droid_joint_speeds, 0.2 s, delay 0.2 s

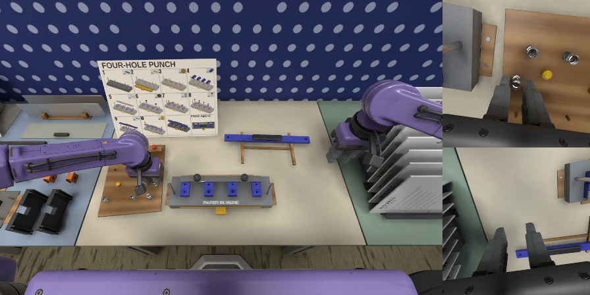R joints 142 75 34 124 -54 -95 70, 409 -324 217, 0 0 -100, 0 100 0, 29. L joints 87 58 63 115 -84 -76 81, 416 236 45, 0 0 -100, 0 100 0, 21. Torso joints 814. Base. Head 0 57. Camera 120 0 717, 54 0 -84, 0 -100 0

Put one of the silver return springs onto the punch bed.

[-0.01, 0.00, 0.00, -0.01, 0.00, 0.01, -0.01, 0.68, 0.00, -0.03, -0.01, -0.03, 0.01, 0.01, -0.01, 0.77, 0.000, 0.000, 0.000, 0.00, 0.00, 0.00]
